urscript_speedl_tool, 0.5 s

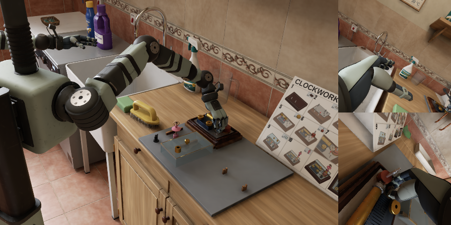R 216 704 1080, 3 100 3, 49 1 -87, 8, tips 12 27 104, 20 47 105, 5 48 105, -9 36 48. L -342 491 1414, 93 15 -33, -33 0 -94, 81, tips 13 10 103, 18 -89 104, 3 -89 105, -11 -90 102. Base. Camera 761, 2 51 86, 100 -3 0

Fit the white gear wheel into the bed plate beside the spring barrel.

speedl(in_tool([0.000, 0.000, 0.000, 0.00, 0.00, 0.00]), a=5) # right
rq_move(183) # right
set_thumb([0.000, -0.007, 0.000]) # right
set_index([0.000, 0.021, -0.001]) # right
set_middle([0.000, 0.021, 0.001]) # right
set_ring([0.000, -0.003, 0.011]) # right
speedl(in_tool([0.000, 0.000, 0.000, 0.00, 0.00, 0.00]), a=5) # left
rq_move(0) # left
set_thumb([0.000, 0.000, 0.000]) # left
set_index([0.000, 0.000, 0.000]) # left
set_middle([0.000, 0.000, 0.000]) # left
set_ring([0.000, 0.000, 0.000]) # left
set_base([0.000, 0.000, 0.000])
